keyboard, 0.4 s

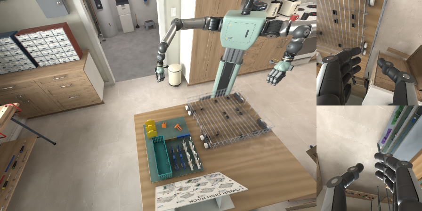R -78 862 1101, -17 98 -8, 59 4 -81, 24, tips 0 -22 145, 23 20 147, 0 20 147, -23 20 147. L 759 713 785, -14 96 -25, 92 21 32, 35, tips 0 27 145, 23 -26 146, 0 -26 146, -23 -26 147. Base. Camera 1014, -7 75 66, 100 10 0

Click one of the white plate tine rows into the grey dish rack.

R> a1 f1 x1 L> a1 B 19 -58 8.9
